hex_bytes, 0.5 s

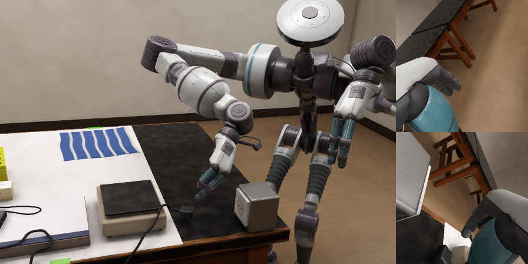R 35 592 1055, -55 83 -5, -8 -11 -99, 33, tips 22 21 153, 22 95 155, 9 54 93. L 376 391 936, 0 100 0, 47 0 89, 119, tips 22 14 152, 30 -130 154, 6 -130 154. Camera 693, 2 36 93, 100 -4 0

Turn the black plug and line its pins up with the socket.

822813828800800800B8B800800800800800800800800800800800800800800800000800800800800800800800800800
